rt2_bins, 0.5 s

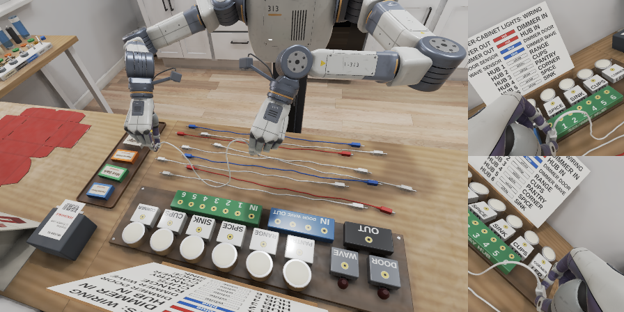R 589 -321 970, 6 1 -100, 99 13 6, 2, tips 15 35 124, 16 59 125, 7 45 63, -10 43 56, -22 41 51. L 586 -24 999, 0 -27 -96, -100 9 -3, 3, tips 15 -33 124, 16 -57 125, 6 -45 63, -10 -43 56, -22 -41 51. Base. Camera 1011 91 1485, -61 -25 -75, -25 96 -12

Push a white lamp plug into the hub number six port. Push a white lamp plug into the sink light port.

0 118 102 142 177 136 117 255 128 128 128 128 128 128 128 128 128 128 128 128 128 128 128 119 33 129 87 135 132 255 128 128 128 128 128 128 128 128 128 128 128 128 128 128 128 128 128 128
